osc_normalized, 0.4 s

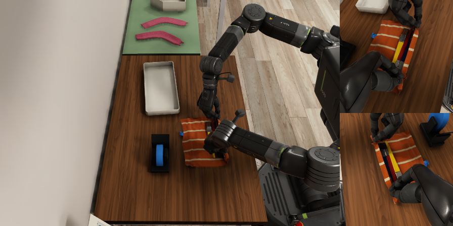R 519 -50 50, -45 0 -90, 63 71 -32, 0, tips 15 42 125, 24 49 125, 6 50 127, -10 43 56, -22 42 51. L 518 127 49, -44 0 -90, -64 70 32, 0, tips 15 -42 124, 25 -49 125, 7 -49 127, -10 -41 57, -21 -40 52. Base. Camera 746 867 1078, -2 -68 -74, -100 5 -1

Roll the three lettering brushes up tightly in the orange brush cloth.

[0.094, -0.010, -0.007, -0.154, 0.212, -0.364, 1.00, 0.000, 0.000, 0.000, 0.000, 0.000, 0.000, 0.000, 0.000, 0.000, 0.000, 0.000, 0.000, 0.000, 0.000, 0.000, 0.101, 0.004, -0.006, 0.152, 0.209, 0.360, 1.00, 0.000, 0.000, 0.000, 0.000, 0.000, 0.000, 0.000, 0.000, 0.000, 0.000, -0.006, -0.006, -0.005, -0.008, -0.007, 0.000, 0.000, 0.000]
